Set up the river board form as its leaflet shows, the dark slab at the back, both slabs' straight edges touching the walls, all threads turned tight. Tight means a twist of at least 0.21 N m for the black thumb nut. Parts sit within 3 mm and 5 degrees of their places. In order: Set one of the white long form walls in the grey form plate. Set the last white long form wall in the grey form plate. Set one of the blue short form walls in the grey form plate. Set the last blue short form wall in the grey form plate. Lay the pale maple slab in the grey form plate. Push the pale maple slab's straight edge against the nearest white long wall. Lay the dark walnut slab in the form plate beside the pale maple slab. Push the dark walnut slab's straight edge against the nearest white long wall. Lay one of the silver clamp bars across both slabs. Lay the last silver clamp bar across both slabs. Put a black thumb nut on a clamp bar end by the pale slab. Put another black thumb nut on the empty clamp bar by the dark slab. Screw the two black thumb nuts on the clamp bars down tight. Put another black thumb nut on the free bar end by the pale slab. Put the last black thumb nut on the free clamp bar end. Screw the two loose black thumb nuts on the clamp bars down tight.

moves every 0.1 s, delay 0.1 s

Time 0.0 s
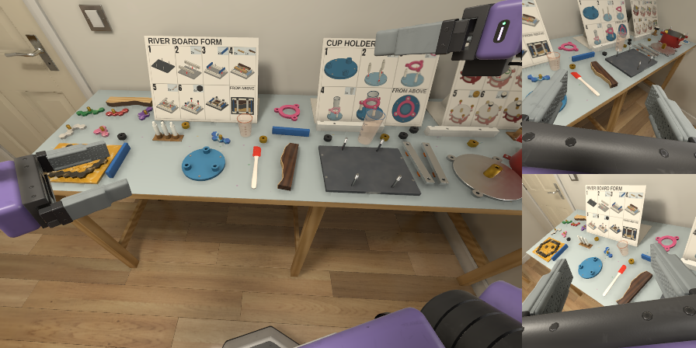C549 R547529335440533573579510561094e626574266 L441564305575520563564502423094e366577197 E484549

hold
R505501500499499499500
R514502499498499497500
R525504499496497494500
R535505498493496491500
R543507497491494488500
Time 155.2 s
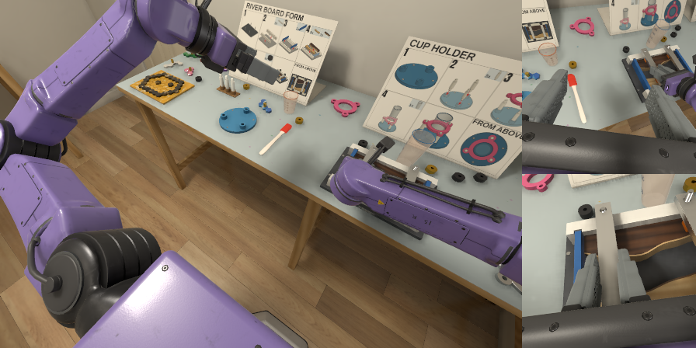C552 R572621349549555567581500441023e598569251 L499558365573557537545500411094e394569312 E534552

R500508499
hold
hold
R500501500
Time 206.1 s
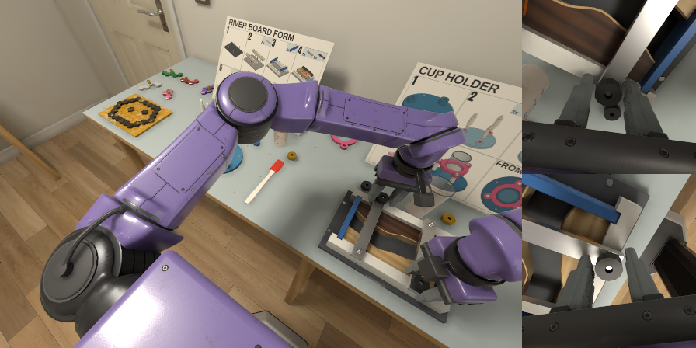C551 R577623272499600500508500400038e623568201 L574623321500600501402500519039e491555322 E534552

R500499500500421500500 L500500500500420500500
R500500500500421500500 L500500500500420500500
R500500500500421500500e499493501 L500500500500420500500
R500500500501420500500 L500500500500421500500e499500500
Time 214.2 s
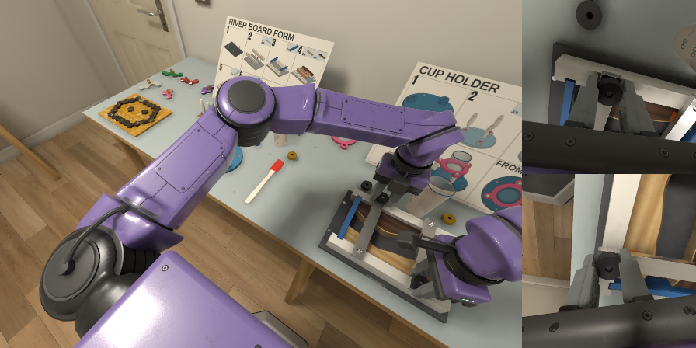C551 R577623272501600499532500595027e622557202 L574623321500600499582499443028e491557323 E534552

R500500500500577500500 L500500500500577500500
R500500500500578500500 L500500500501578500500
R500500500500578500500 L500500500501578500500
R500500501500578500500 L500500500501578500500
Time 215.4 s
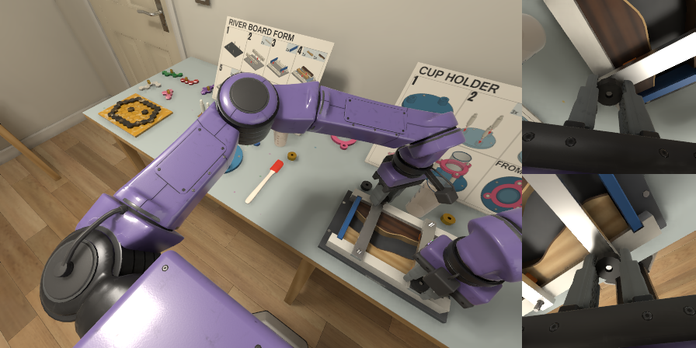C551 R576623272499600500543501410027e623566202 L574623322500600500401500483028e492555322 E534552

R501500500500535500500 L500500499500535500500
hold
hold
hold
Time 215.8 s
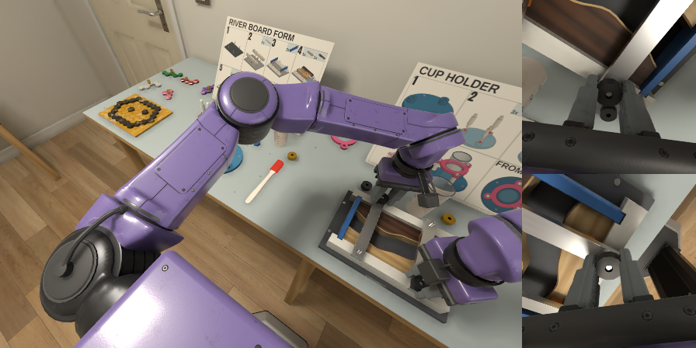C551 R576623272499600500507500400027e623567201 L575623321500600501402500521029e492554321 E534552

hold
hold
R501500500500503500511 L500500500500502500511
hold
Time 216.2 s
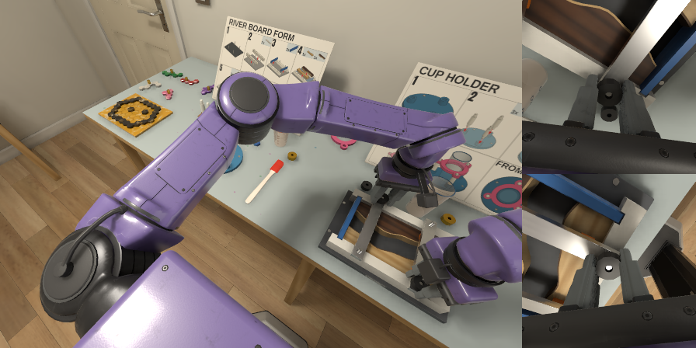C551 R576623272499600500506500400027e623567201 L575623321500600501402500522029e492554321 E534552

L500500500500501500500
hold
R499498500 L499498500
R499491500 L499491500
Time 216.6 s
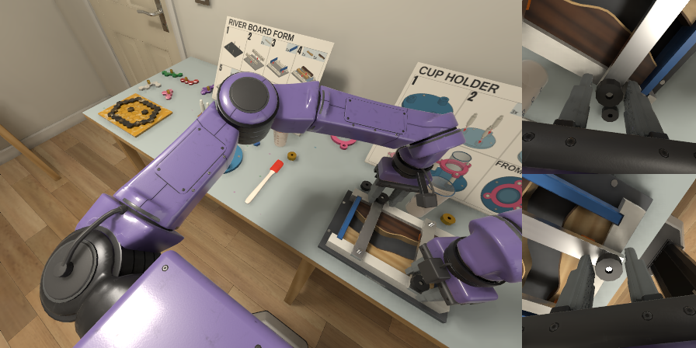C551 R577623272499600500504500400038e623567201 L574623321500600501403500523040e492554321 E534552

R501481501 L500483502
R511474505500498500500 L500476508500499500500
R523471510500496500510 L500474517500498500509
R539477517500493500500 L500485531500495500500
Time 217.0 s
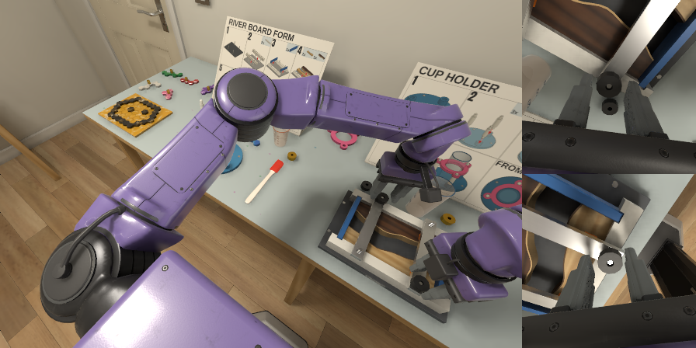C551 R578618272499600501505501400040e623566201 L574619322500600501403500523044e491553321 E534552

R553486524500490500500e499495499 L501499544500493500500
R563496528500487500500e499499503 L501514547500492500500
R569502531500485499500 L501524543500492500500
R571505531500483499500 L500528531
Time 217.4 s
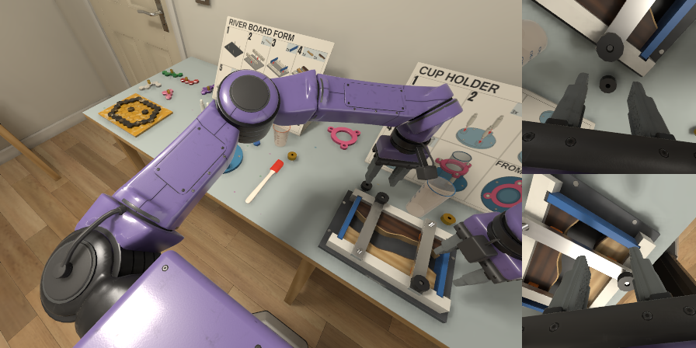C551 R593614279499600500514500401048e623563200 L575618334500600500401500516049e492553321 E534552

R571506531500482499500 L500529519501496500500
R571506530500481499500 L500526510
R571507531500481499500 L500523504
R571507531501481499500 L500516502
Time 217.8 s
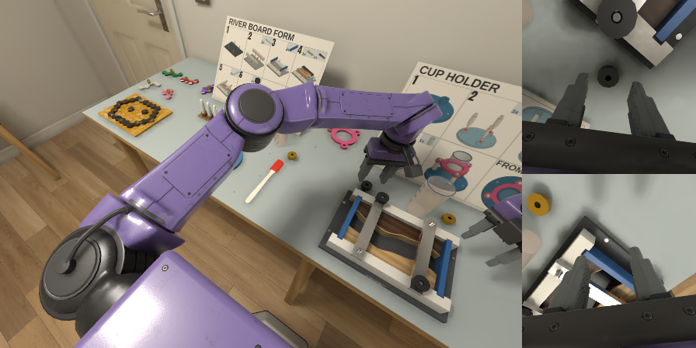C551 R613615288499600499532500405048e622562204 L575626340500600500401500512049e494559321 E534552

R571507531501482499500
R571508531501483499500
R570508531501484499500
R565511529501486499500
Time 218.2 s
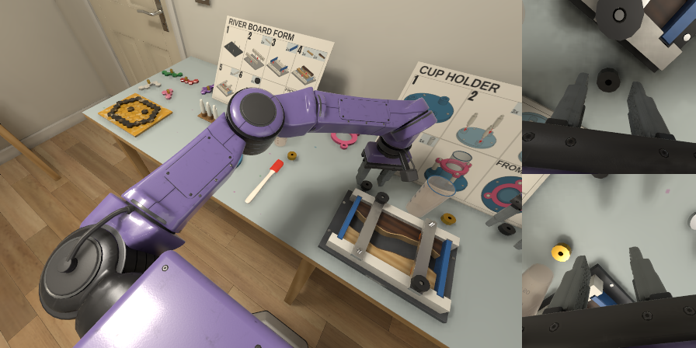C551 R634617297498600499549500413048e621562213 L575629340500600501401500512049e494561322 E534552

R558515526501488499500
R544520520500491499500
R531524514
R518525508
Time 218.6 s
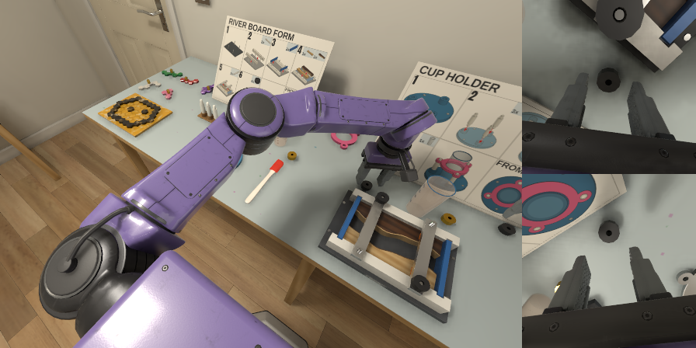C552 R651622304498600499559501419048e615564228 L575629340500600501401500512049e494561321 E534552

R509524504501498498500
R504518502
hold
hold
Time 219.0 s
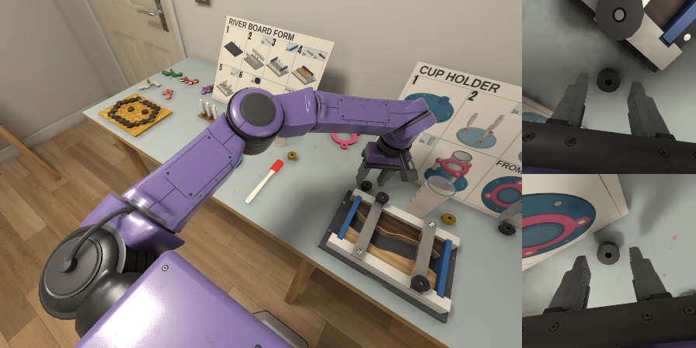C551 R654628306499600500561500421048e613568233 L575629340500600501401500512049e494561322 E534552

R499502500500500500500
hold
R499500500
L500501500
L500507500499500500500
L500513500
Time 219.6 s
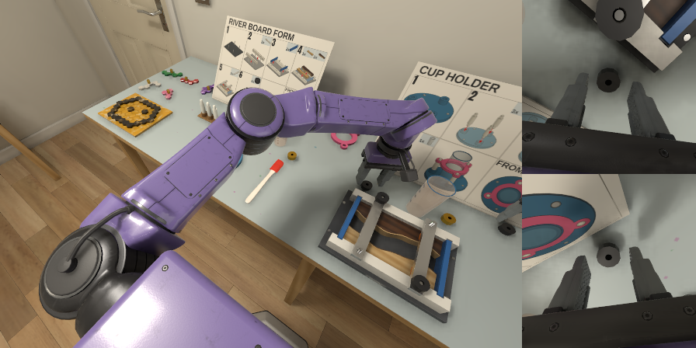C551 R654629306499600500561500421048e613569233 L575629340500600501401500512049e494561322 E534552

L500518500
L500518500499499500500
L500514500
hold
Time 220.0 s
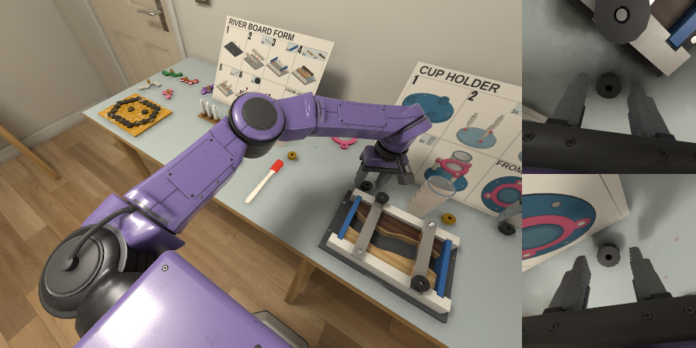C551 R654629306499600500561500421048e613569233 L575633340500600500401500511049e494563322 E534552

hold
L500501499500500500460
L500500499500500500460
L500500499500500500460
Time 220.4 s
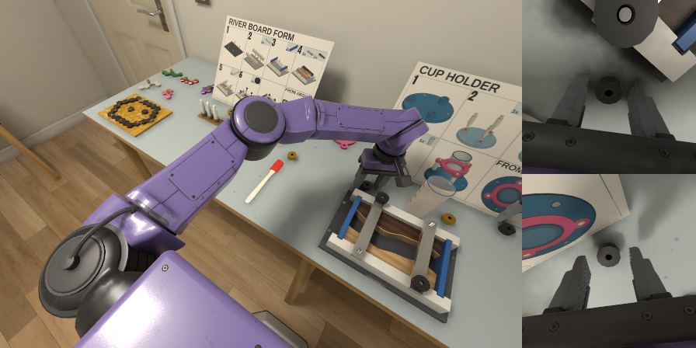C551 R654629306499600500561500421048e613569233 L575635340500600499401500511040e495565322 E534552

hold
L500499500
L500493500
L500487500
L500479500
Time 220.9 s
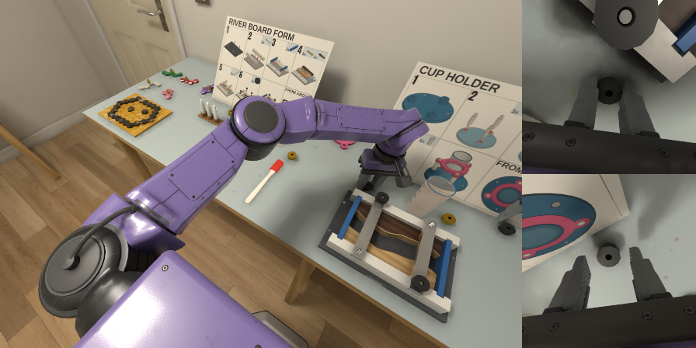C551 R654629306499600500561500421048e613569233 L575635340500600500401500511028e495564322 E534552

L499474500
L499470500
L499471500
L500477500
